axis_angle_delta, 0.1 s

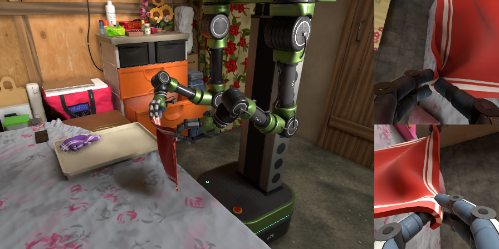R 482 -82 764, 59 79 -17, 22 4 97, 0, tips 0 -5 146, 12 6 146, -12 6 146. L 474 131 764, 80 -50 -32, -37 -1 -93, 0, tips 0 5 145, 12 -11 146, -12 -12 147. Base. Camera 877 875 1192, -46 -79 -41, -86 51 0

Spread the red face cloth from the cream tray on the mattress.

right position: -0.2 -0.1 0.4; rotation: -0.90 0.24 -0.36 1.6; thumb: 0.0 2.9 -1.8; index: 0.0 -2.2 -1.2; middle: 0.0 -2.2 -1.2
left position: -0.3 0.0 -0.3; rotation: -0.35 0.93 -0.08 0.6; thumb: 0.0 -2.7 -1.7; index: 0.0 2.2 -1.1; middle: 0.0 2.3 -1.1
base: 0.0 0.0 0.0
